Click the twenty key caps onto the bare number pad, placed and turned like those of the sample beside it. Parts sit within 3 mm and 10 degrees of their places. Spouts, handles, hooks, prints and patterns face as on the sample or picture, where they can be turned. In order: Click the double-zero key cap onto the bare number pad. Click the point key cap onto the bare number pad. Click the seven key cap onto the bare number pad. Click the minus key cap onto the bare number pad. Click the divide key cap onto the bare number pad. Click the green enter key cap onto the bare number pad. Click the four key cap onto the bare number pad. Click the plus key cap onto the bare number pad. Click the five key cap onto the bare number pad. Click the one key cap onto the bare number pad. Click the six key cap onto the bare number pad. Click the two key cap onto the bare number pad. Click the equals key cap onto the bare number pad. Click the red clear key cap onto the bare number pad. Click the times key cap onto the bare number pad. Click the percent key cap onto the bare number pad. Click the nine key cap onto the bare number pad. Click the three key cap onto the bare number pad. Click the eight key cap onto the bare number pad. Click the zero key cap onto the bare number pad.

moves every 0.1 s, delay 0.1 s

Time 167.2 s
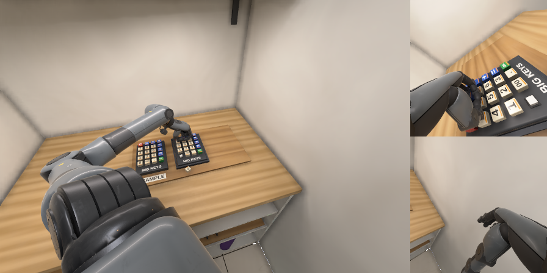C541 R583550283499600500577500564096t517487622i529606623m506607625r482607621e610526191 L473640401500600501410501456000t518461604i524450605m506456570r487460562e412585313 E550542

Lt499503502i500497502m500500497r500500497
L499506500t499503503i500496503m500500497r500499498
L499501500i500495503
L499497500t500506503i501493503m500500501r500499502
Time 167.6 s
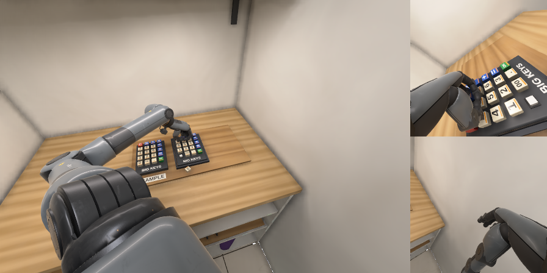C541 R583550283499600500577500564096t517487622i529606623m506607625r482607621e610525190 L473640400500600500410500456000t518462605i524448606m506456567r487459559e412585312 E550542

L500493497t500510503i501488503m500500505r500500505
L504491482502497501500t499512503i501487502m500501507r500501506
L508491464505493503500t500509501i501490501m500500506r500501505
L510493448507491504500m500500504r500500504
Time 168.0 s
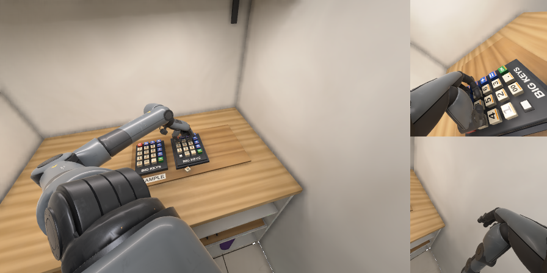C542 R583550283499600500577501564096t517487622i529606623m506607625r482607621e610525190 L474637392498600503413500451011t517473608i526434609m506457573r487460565e407584305 E550542

L512494441508490504500t500502499r500500502e482506449
L513500438508489504500e490514444
L513506441508489503500
L511508455506491502500
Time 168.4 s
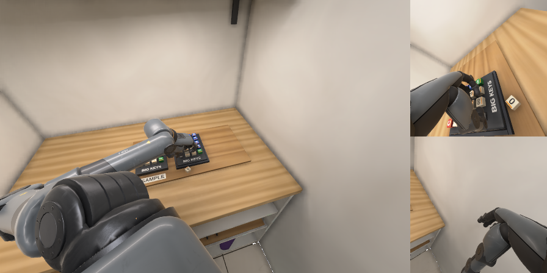C541 R583550283499600500577500564096t517487622i529606623m506607625r482607621e610526190 L479636367491598515422503438014t517475607i526432609m506457575r487460567e402589281 E550542

L507507472504495502500
L503505486501498501500
L501503496
hold
